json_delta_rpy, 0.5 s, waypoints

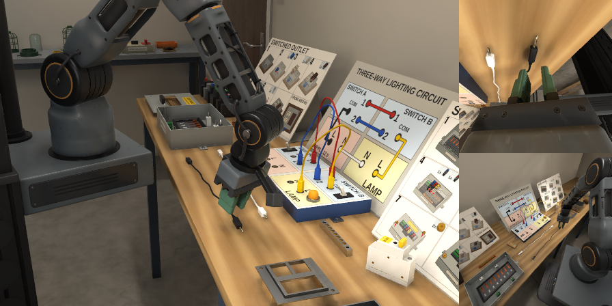R 255 -310 52, -7 35 -94, -98 -18 0, 23. Base. Camera -266 -1045 492, 54 77 -35, 82 -57 1

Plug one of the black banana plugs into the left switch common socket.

{"arm": {"position": {"x": -3.4, "y": 12.1, "z": 8.0}, "rotation": {"roll": 6.3, "pitch": 1.1, "yaw": 33.7}}, "base": {"forward": -0.1, "left": 0.0, "turn_left": 0.0}}
